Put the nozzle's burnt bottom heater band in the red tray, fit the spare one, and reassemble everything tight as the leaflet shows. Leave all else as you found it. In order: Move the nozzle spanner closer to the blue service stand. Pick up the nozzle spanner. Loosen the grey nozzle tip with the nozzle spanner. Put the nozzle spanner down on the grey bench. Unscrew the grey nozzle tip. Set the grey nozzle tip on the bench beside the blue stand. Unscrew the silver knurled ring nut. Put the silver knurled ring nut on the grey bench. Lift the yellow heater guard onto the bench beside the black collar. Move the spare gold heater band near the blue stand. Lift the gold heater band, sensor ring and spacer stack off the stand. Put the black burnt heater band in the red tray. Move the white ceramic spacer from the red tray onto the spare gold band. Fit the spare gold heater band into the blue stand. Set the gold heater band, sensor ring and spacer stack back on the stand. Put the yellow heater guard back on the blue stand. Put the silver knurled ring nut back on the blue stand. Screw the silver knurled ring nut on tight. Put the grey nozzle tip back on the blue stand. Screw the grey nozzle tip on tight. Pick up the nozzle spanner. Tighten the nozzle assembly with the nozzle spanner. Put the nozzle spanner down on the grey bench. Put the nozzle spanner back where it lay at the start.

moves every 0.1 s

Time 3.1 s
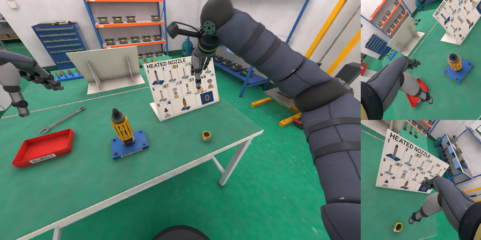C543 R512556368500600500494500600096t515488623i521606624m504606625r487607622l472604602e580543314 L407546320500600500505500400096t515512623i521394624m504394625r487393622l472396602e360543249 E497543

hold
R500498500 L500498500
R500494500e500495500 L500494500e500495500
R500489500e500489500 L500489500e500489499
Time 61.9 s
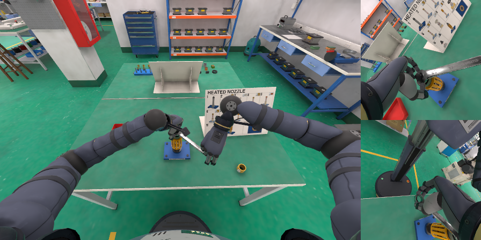C548 R529623307499600497448497415020t515528624i524562625m506564625r490542556l478542551e607577292 L492627341501600502456502410024t517479607i517426608m507455563r490457556l478458551e408604292 E500548

R512500515500490500500 L501499500500489500500
R513499518500489500500 L500500500500488500500
R513500519500488500500m500484493r500501500 L500500500500488500500e509501503
R513500520501488500500 L500500500499488501500
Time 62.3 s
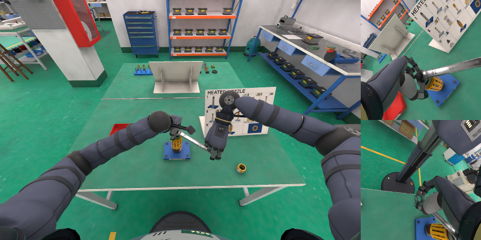C548 R534623313499600497462496407020t516530624i524564625m506565625r490542556l478542551e604576295 L492626341501600502471502404024t516479607i517426608m507455563r490457556l478458551e411605293 E500548

R512500521501488499500 L501500500499488501500
R510500521500488499500 L501500500500488500500
R510500521500488500500e489489512 L501500500500488500500
R508500520500488500500e489483513 L500500500500487500500
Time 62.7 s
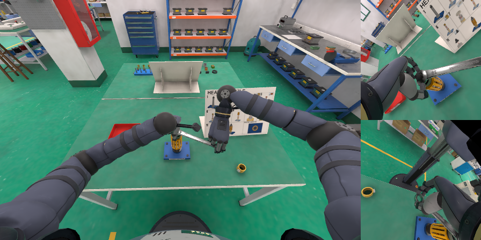C548 R539623322499600497479496402020t516530624i524563625m506565625r490543556l478542551e600574299 L492626341500600502488502401024t517479607i516426608m507455563r490457556l478458551e416606294 E500548

R508499521501488500500e488482513 L500500500500487500500
R506500521501488500500e486484513 L501500499500488500500
R505500521500488499500e484484513 L501500499500488500500
R504500521500488499500e483483513 L501500500499488500500
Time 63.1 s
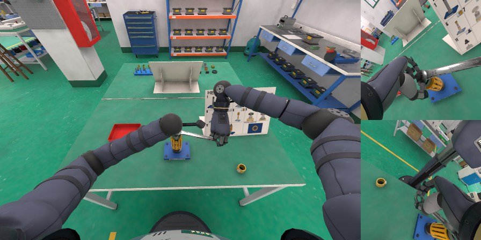C548 R541623330500600497497497400020t516530624i524563625m506565625r490543556l478542551e594567305 L492627341500600502506502400024t517479607i516426608m507455563r490457556l478458551e421608294 E500548

R503499518501490500500e485485511 L500500500499490500500
R501499507501496500500e494488505 L500500499500496501500
R500499497500502500500e501491501 L501500499500501501500
R503500494 L504500500500503500500
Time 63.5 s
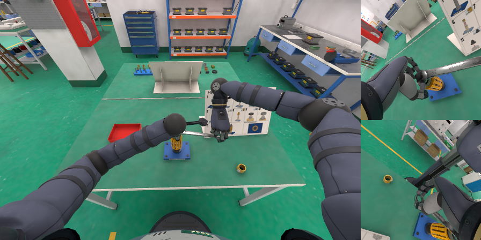C548 R542623334500600497504497400020t516529624i524563625m506565625r490543556l478542551e591562307 L492627341499600501514501401024t517479607i516426608m507455563r490457556l478458551e423608294 E500548

R507499498 L507499500
R509499500 L509499500
R509500501e503494499 L510500501
R509500500e503492499 L510500501
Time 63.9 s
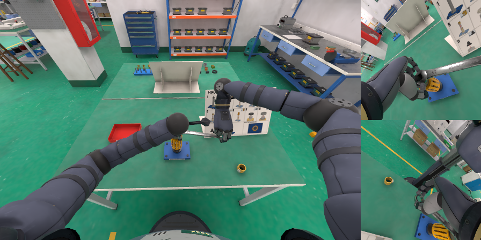C548 R545623334500600497503497400020t516529624i524563625m506565625r490543556l478542551e593561306 L495627341500600501512501401024t517479607i516426608m507455562r490457556l478458551e426608295 E500548

R507499500e503493499 L508499500
R504499500e504495498 L505499500
Le502501503
L500499500
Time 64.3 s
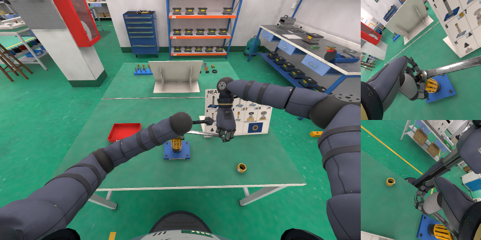C548 R548622334500600497503497400020t516529624i524563625m506565625r490543556l478542551e594557306 L498626342500600501512501401024t517479607i516426608m507455562r490457556l478458551e428607296 E500548

hold
R501501499 L501501499
R509499500 L510499501
R518497502 L518497502
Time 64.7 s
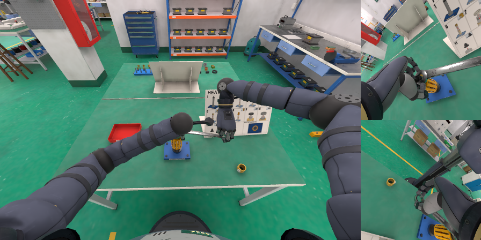C548 R549623334500600497503497400020t516529624i524563625m506565625r490543556l478542551e595558305 L499626342500600501512501401024t517479607i516426608m507455562r490457556l478458551e429608297 E500548

R518490502 L518489501
R512481501 L512481501e511485513
R500474498500501500500e503481498 L501474500e498475518
R489473496500502500500e499478500 L491473499500501500500e486470519
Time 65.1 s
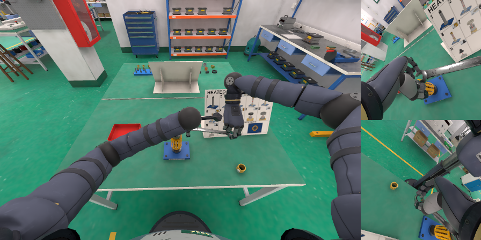C548 R554616335500600497503497400020t516529624i524563625m506565625r490543556l478542551e597554303 L503620342499600501512501401024t517479607i516426608m507455562r490457556l478458551e432602302 E500548

R477481492500504499500e495486503 L478480499500504500500e471472514
R467490488500506499500e492496505 L470490498500506500500e461482504
R461497486500507500500e489500507 L464496498499507500500e457492494
R460499486500508501500e487501507 L463499498499507500500e457497488
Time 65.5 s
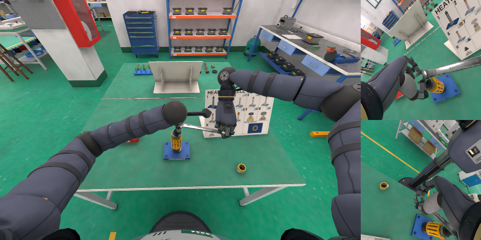C548 R542611330500600497495497400020t516529624i524563625m506565625r490543556l478542551e595550305 L492614342499600502504502400024t517479607i516426608m507455562r490457556l478458551e418594304 E500548

R459499485500508501500e486501508 L462500498500507500500e457497484
R458499485500508500500e485501508 L462499498500507500500
R458500485500508500500e482500509 L463499497500507500500
R458500485500508500500e482507509 L463500497500507500500
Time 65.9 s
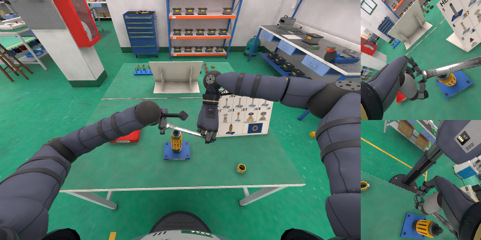C548 R524610324500600497484497401020t516529624i524563625m506565625r490543556l478542551e588550309 L476614341500600502493502400024t516479607i516426608m507455562r490457556l478458551e400592296 E500548

R459500486500507501500e482507508 L463500497499507500500
R458500486500507501500 L464499498500507500500e464495472
R458500485500508501500 L464500497500507500500e466495470
R458498486500508501500 L464499497500507500500
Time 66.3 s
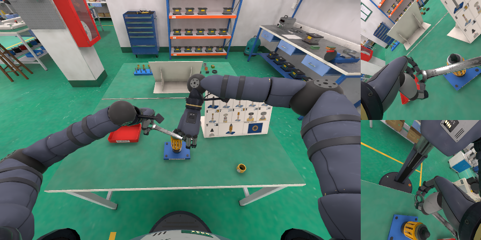C548 R506611318500600497473497404020t516529624i524563625m506565625r490543556l478542551e579552313 L461614340500600502483502402024t516479607i516426608m507455562r490457556l478458551e384589284 E500548

R458500486500508501500 L464500497500507500500
R458500486500508500500 L464499498500507500500
R457500486500508500500 L464499497500507500500
R457499487500507501500e471498505 L464500497500507500500
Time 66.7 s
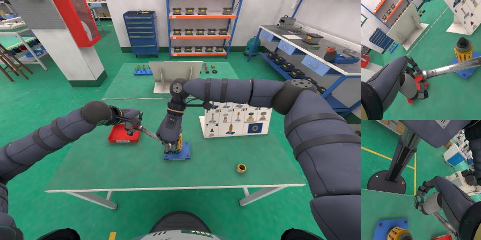C548 R488611312500600497462497407020t516529624i524563625m506565625r490543556l478542551e568553316 L445614339500600501472501404024t516479607i516426608m507455562r490457556l478458551e372582271 E500548

R457499486500507501500 L465500497500507500500
R458500487501508500500 L466500496500507500500
R461503488501507501500 L468503497500507500500
R467508489500506501500 L472508497500506500500
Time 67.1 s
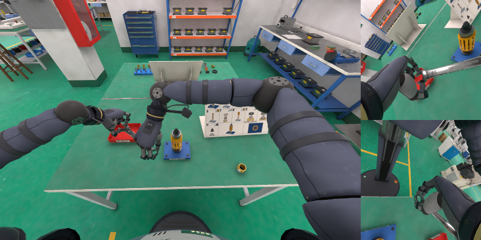C548 R470611307499600498453497412020t516529624i524563625m506565625r490543556l478542551e555553317 L430614338500600502462502408024t516479607i516426608m507455562r490457556l478458551e364573259 E500548

R474515492500505501500 L479515498500504500500
R482523495500504500500e484510499 L486522498500503500500
R490530497e488512499 L492530499
R496535499e491516499 L497536499
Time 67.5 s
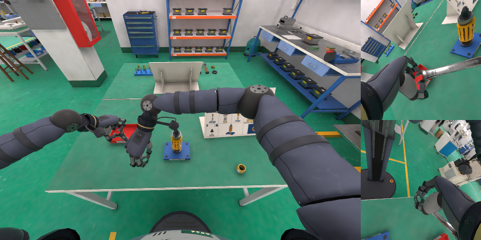C548 R461621304499600497448497414020t516529624i524563625m506565625r490543556l478542551e548559317 L423624337501600502457502410024t517479607i516426608m507455562r490457556l478458551e362571253 E500548

R499539499 L500540499
R500539500 L500539500
R501540500e497531495 L501540500
R501539500e499538492 L501540499
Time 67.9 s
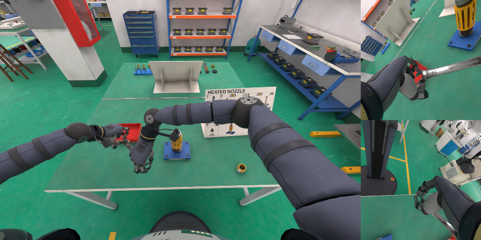C548 R461637304499600497448497414020t516529624i524563625m506565625r490543556l478542551e546569315 L423641337501600501457502410024t517479607i516426608m507455562r490457556l478458551e363577253 E500548

R500539500e498541489 L501540499
R500539500e498542486 L501540499
R500537500e497540484 L501538500
R500534500e496536484 L501534500
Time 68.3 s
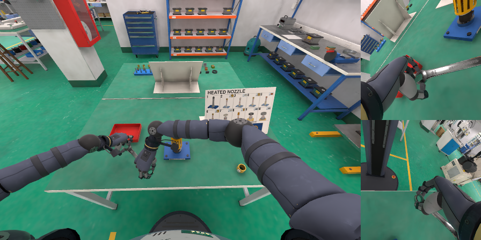C548 R461654304499600497449497414020t516529624i524563625m506565625r490543556l478542551e545587310 L423658337501600501457501410024t517479607i516426608m507455562r490457556l478458551e366585254 E500548

R500526499e496528486 L501526499
R500519499e497521488 L500519499
R500514500e497513492 L501514500500500500500
R500511500 L500511500
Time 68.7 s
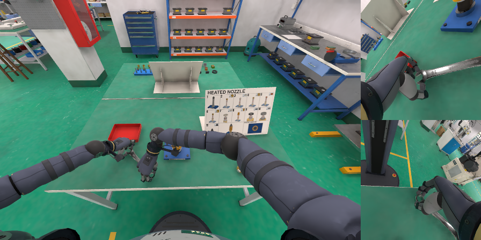C548 R461664304499600497448497414020t516529624i524563625m506565625r490543556l478542551e543597305 L423667337501600501457501410024t517479607i516426608m507455562r490457556l478458551e368590255 E500548

R500509500 L500510500
R500509500 L500510499
R500508500 L501509499
R500506500t502517495i498491498m500488495 L501509500t501489496i501511497
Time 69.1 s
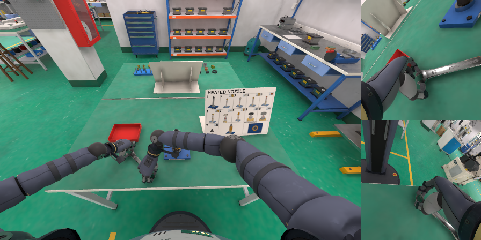C548 R461668304499600497449497414020t516529624i524563625m506565625r490543556l478542551e542598303 L423672337501600501457501410024t517479607i516426608m507455562r490457556l478458551e370592255 E500548

R500503500t500506498i499497499m500496498 Lt500496499i500504499
Rt500499500i500501500m500501500 Lt500501500i500499500
Rt500498500i500502500m500502500 L500500499t500502500i500498500
Rt500498500i500503500m500503500 Lt500503500i500497500
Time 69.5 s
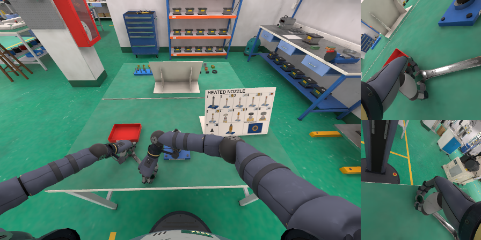C548 R461669304499600497448497414024t516527624i524565625m506566625r490543556l478542551e542599303 L423673337501600501457501410026t516480607i516424608m507455562r490457556l478458551e370593255 E500548

Rt500497500i500504500m500504500 Lt499504500i499496501
Rt500489500i500513500m500511500r500498503l501498503 Lt499509507i499492508m500501505r500502504l501502502
Rt500488500i500514500m500512500r500497504l501497504 Lt499507507i499494507m500501506r500501504l501503503
Rr500498506l500499503 Li499495506m500500507r500502507l500501504
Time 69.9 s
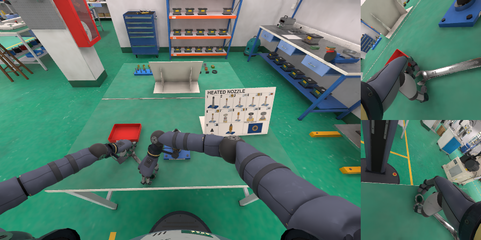C548 R461668304499600497448497414044t515518624i524577625m506577625r490541559l479540553e542599303 L423672338501600502457502410034t515486611i515420613m507456567r490459559l479460553e370592255 E500548

Rl500499502 Lt499504503i499495503m500500506l500501503
Rl500500502 Lt500505502m500500505r500501505
Rr500500502 Lt499505503r500500502l500500502
Rr500500502l500500502 Lt499506502i500496501m500500502r500500502l500500502
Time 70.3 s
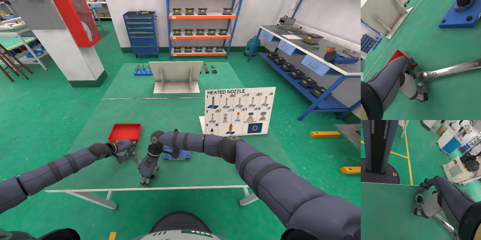C548 R461668304499600497448497414052t515514624i524581625m506580625r490540563l478540556e542599303 L423671338501600502457502410035t515487613i515418616m507456573r490460565l478461556e370592256 E500548

Rr500500502 Li500496501
Rr500500502l501500502 Lt499507501l500500502
Lt500507501i500498500
Rr500500501 Ll501500502
Rl500500501 Lt501507502
L498507498
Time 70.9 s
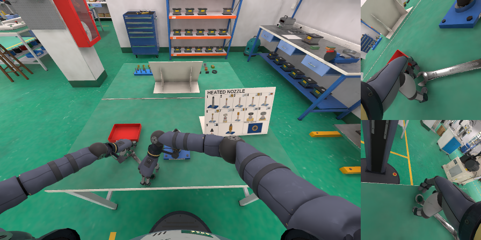C548 R461668304499600497448497414052t515513624i524581625m506580625r490540566l479540559e542599303 L423671338501600502457502410038t514488614i515415616m507456574r490460566l479461560e370592256 E500548

Lt501507501
R499500501 Li500500499
Li500501499
hold
Li500502500
Lt501506501
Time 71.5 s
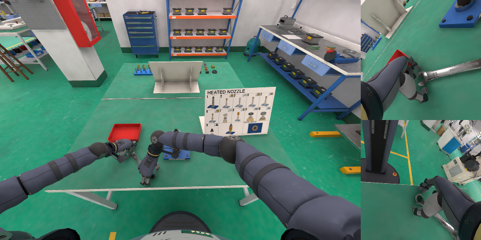C548 R461668304499600497448497414052t515513624i524581625m506580625r490540566l478540559e541599303 L423671338500600501457501410038t515489613i515416615m507456574r490460566l479461560e370592256 E500548

R499493500 L498499498
R499479500 L498486497
R500466501500504500500 L501468499t501502500
R500458500500509500500 L505453499501501500500t500497500
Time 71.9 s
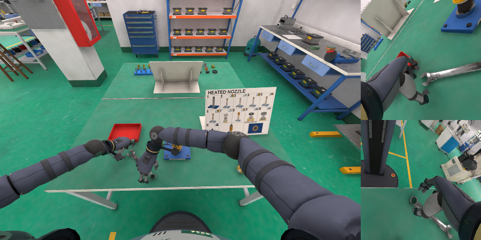C548 R461658304499600498445497417052t515513624i524581625m506580625r490540566l478540559e545596305 L424663337501600501457501410043t516494614i515417615m507456574r490460566l479461560e368589254 E500548

R501455500500513500500t500505500i500495500m500495500e521480512 L509447498t499496500
R501454499500517500500e522478512 L511447497499502500500
R501455499500519500500t500505500i500495500m500495500e523480510 L511447498499502500500
R500456500500519500500t500504500i500495500m500495500e520480509 L511447498t500499500
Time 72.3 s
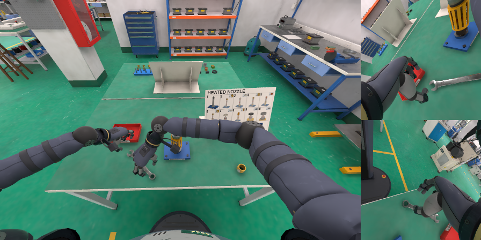C548 R461639304498600499426498433042t516518624i524575625m506575625r490540566l478540559e554587310 L428640336500600501455501411039t515490614i515417615m507456574r490460566l479461560e364580254 E500548

R500455500499519500500i500495500e517479508 L511446498500502500500
R500455500499519500500t499503500e515475508 L511446497499502500500
R501456500500519500500t500505499i499497499m500497499e513475507 L511446497499502500500
R501460500500519500500t500502500i499500500m500499500 L511447498
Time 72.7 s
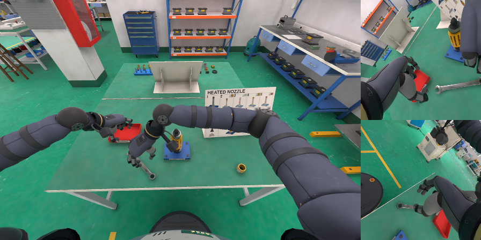C548 R461620304498600499410498456033t515523624i524570625m506571625r490540566l478540559e561577313 L432617335500600501452501412038t515490614i515417615m507456574r490460566l479461560e363574257 E500548

R502467502499519500500t500506499i499497499m500497499r500500499 L511450498499502500500
R503476504499519500500t500498501i500502501m500501501r500500501 L510453498
R505485506500519499500t500498501i501501501r500500501 L508461498
R506493508500519499500 L507472499500501500500e502493511
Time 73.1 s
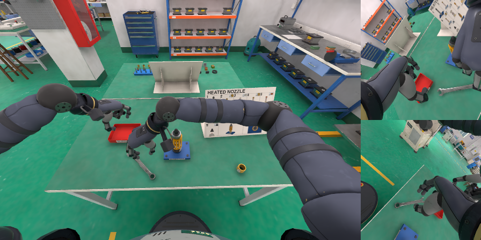C548 R463610306498600500401498483034t515522624i524571626m506571626r490540567l478540559e565570314 L436598334500600500451500413038t515490614i515417615m507456574r490460566l479461560e364571263 E500548

R507499508500519500500 L504483499
R507500508500519500500
R507500509500519500500
R507500509500519500500 L500500500
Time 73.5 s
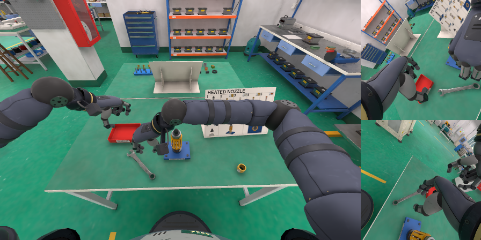C548 R466610310498600500401498511035t515522625i524571626m506571626r490540567l478540559e570569314 L437595334500600500450500413038t515490614i515417615m507456574r490460566l479461560e364569264 E500548

R507501508500519500500
R507500508500519500500
R507500508500519500500e503499499
R507500509500520499500e501499500
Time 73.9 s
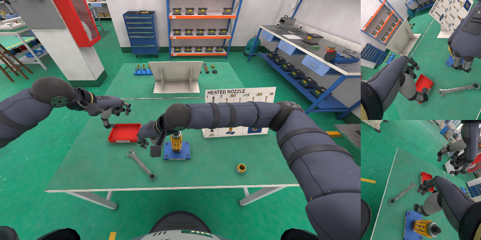C548 R469611313498600500408498539035t515522625i524571626m506571626r490540567l478540559e572569313 L437595334500600500450500413038t515490614i515417615m507456574r490460566l479461560e364570264 E500548

R507500509500519499500
R507500508500519500500
R508500509500519500500
R508500509500519500500
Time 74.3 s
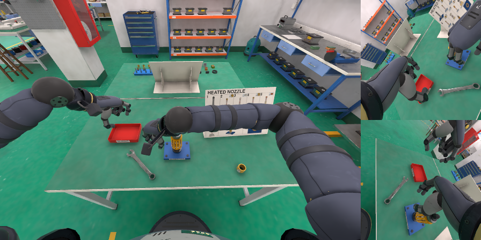C548 R472610317498600500423498563035t515522625i524571626m506571626r490540567l478540559e572570313 L437595334500600500450500413038t515490614i515417615m507456574r490460566l479461560e365569264 E500548

R507500508500519499500
R506500508500519499500e493499502
R506500508500519499500e492499502
R507500509500519500500r500500499e494498502
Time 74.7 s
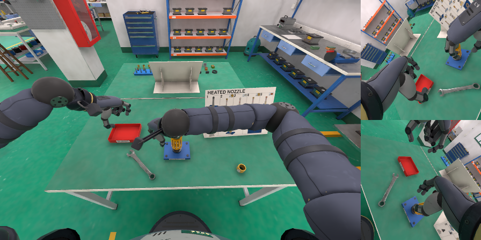C548 R475610321499600501443499582035t515522625i524571626m506571626r490540567l478540559e570571314 L437595334500600500451500413038t515490614i515417615m507456574r490460566l479461560e365569264 E500548

R507500509500519500500e492502501
R508500509500519499500e490503501
R507500508500519499500e490500502
R507500508500519500500
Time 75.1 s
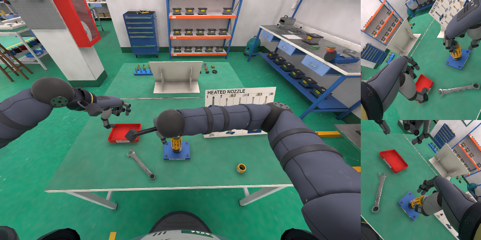C548 R478610325499600501469499595035t515522625i524571626m506571626r490540566l478540559e566571314 L437595334500600500451500413038t515490614i515417615m507456574r490460566l479461560e364569264 E500548

R507500509500519500500 L500500500
R507500509500519500500
R507500509500519499500
R507500508500519499500e490492503
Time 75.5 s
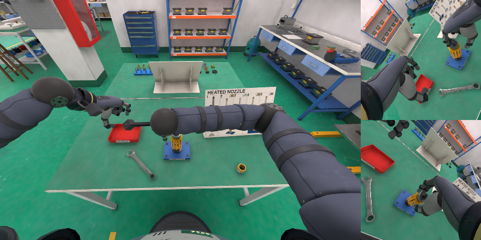C548 R481610329499600500497499600035t515522625i524571626m506571626r490540566l478540559e562572314 L437595334500600500451500413038t515490614i515417615m507456574r490460566l479461560e364569264 E500548

R507500508500518500500e492479505
R507500509500519500500e491475505
R507500509500519500500e490475504
R507499509500519500500e489475503
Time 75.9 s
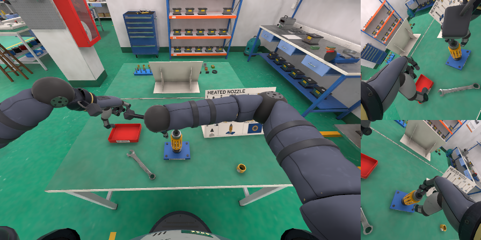C548 R484611332499600501525499597035t515522625i524571626m506571626r490540566l478540559e559563316 L437596334500600500450500413038t515490614i515417615m507456574r490460566l479461560e365570264 E500548

R507499509500519499500e490474503
R507500508500519499500e489475502
R507500509500519500500e489476500 Le500498500
R507499509500519500500e490477500
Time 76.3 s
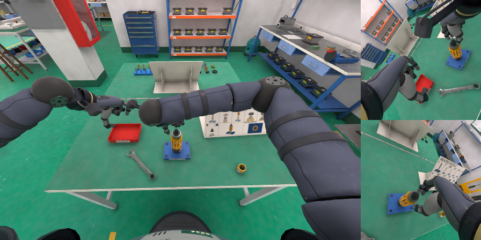C548 R487611336500600501551499586035t515522625i524571626m506571626r490540566l478540559e554552317 L437595334500600500450500413038t515490614i515417615m507456574r490460566l479461560e365569264 E500548

R508500508499519500500e489478498 Le501503500
R507499508500519500500e488479498
R507499509500518500500e490486498
R506499508500516500500e491490499
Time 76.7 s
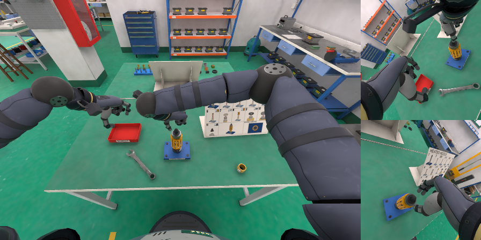C548 R490610340500600501572500569035t515522625i524571626m506571626r490540566l478540559e550544316 L437595334500600500451500413038t515490614i515417615m507456574r490460566l479461560e365570265 E500548

R505500506499514500500e492493499
R504500505500510500500e494496499
R503500503500506500500
hold
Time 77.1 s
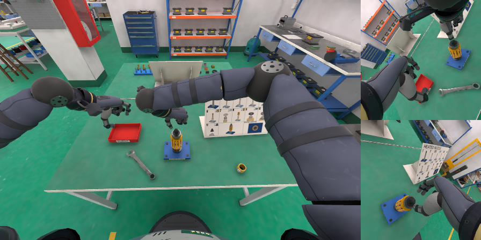C548 R491610342500600500581500559035t515522625i524571626m506571626r490540566l478540559e548542316 L437595334500600500451500413038t515490614i515417615m507456574r490460566l479461560e365570265 E500548

hold
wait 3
R501500499
hold
hold
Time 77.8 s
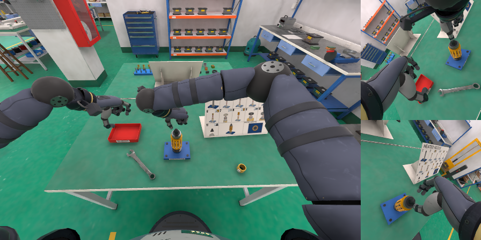C548 R492610341500600500581500559035t515522625i524571626m506571626r490540566l478540559e548542316 L437595334500600500450500413038t515490614i515417615m507456574r490460566l479461560e365570265 E500548

hold
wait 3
R500508500t500504499i499497499m500498499
R500517500t500509499i499494499m500496499r500500498l501500499
R500519499500501500500t500503499i500497499m500498499r500501500l500499500
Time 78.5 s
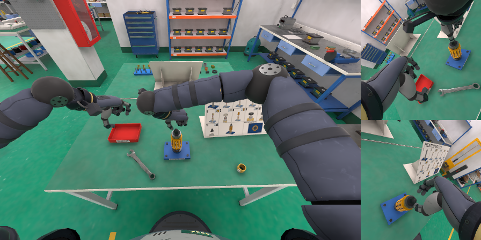C548 R492614342500600500581500559028t515526624i523568625m506569625r490540565l479540559e547544317 L437595334500600500450500413038t515490614i515417615m507456574r490460566l479461560e365570265 E500548

R500515499t500499500i500501500m500500501r500500501
R500512500m500501501
R500511500
R500510500
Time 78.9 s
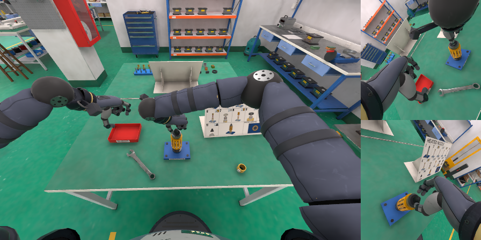C548 R492619341500600500581500558029t515525624i523569625m506569626r490540566l478539559e547548317 L437595334500600500450500413038t515490614i515417615m507456574r490460566l479461560e365570265 E500548

R500509500
R501506500
hold
hold
